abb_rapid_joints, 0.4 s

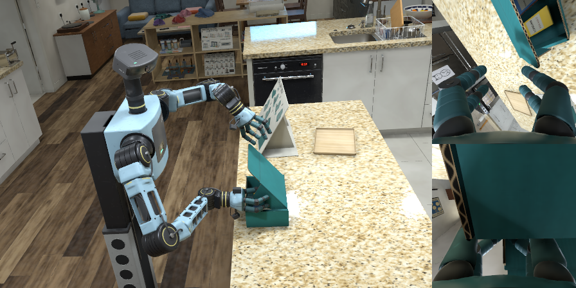R joints 20 39 -69 117 -56 -71 4, 500 -121 1031, 100 -3 -7, 3 100 2, 0, tips 18 -6 129, 19 6 130, -19 6 128, -19 -6 128. L joints 81 43 -69 124 59 -89 40, 498 92 1188, 59 -14 -80, -64 52 -56, 54, tips 18 35 131, 19 -35 131, -19 -35 131, -19 35 131. Torso joints 815. Base. Camera 480 -1425 1969, -9 88 -46, 99 5 -10
T_ROB_R: MoveAbsJ [19.6,39.5,-69.4,116.6,-55.6,-70.6,4.3], vmax, fine, tool0;
T_ROB_R: g_MoveTo 0.0;
T_ROB_R: Set_thumb [18.5,-6.3,129.3];
T_ROB_R: Set_index [18.6,5.8,129.8];
T_ROB_R: Set_middle [-18.6,6.4,128.4];
T_ROB_R: Set_ring [-18.6,-5.9,127.7];
T_ROB_L: MoveAbsJ [80.9,43.4,-68.7,123.9,59.4,-89.1,40.5], vmax, fine, tool0;
T_ROB_L: g_MoveTo 53.5;
T_ROB_L: Set_thumb [18.4,34.9,130.6];
T_ROB_L: Set_index [18.6,-34.8,131.1];
T_ROB_L: Set_middle [-18.6,-35.0,131.0];
T_ROB_L: Set_ring [-18.6,34.8,130.7];
Set_torso [814.9];
Set_base [0.0,0.0,0.0];

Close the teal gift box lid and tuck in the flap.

T_ROB_R: MoveAbsJ [19.5,39.3,-69.6,116.1,-55.8,-70.5,4.6], vmax, fine, tool0;
T_ROB_R: g_MoveTo 0.4;
T_ROB_R: Set_thumb [18.5,18.8,113.3];
T_ROB_R: Set_index [18.6,-32.3,97.8];
T_ROB_R: Set_middle [-18.6,-26.2,103.4];
T_ROB_R: Set_ring [-18.6,25.1,102.7];
T_ROB_L: MoveAbsJ [86.1,11.7,-69.7,92.4,65.7,-104.4,71.2], vmax, fine, tool0;
T_ROB_L: g_MoveTo 53.4;
T_ROB_L: Set_thumb [18.4,35.0,130.6];
T_ROB_L: Set_index [18.6,-34.7,131.1];
T_ROB_L: Set_middle [-18.6,-35.2,131.1];
T_ROB_L: Set_ring [-18.6,35.0,130.7];
Set_torso [817.6];
Set_base [0.1,-0.1,0.0];
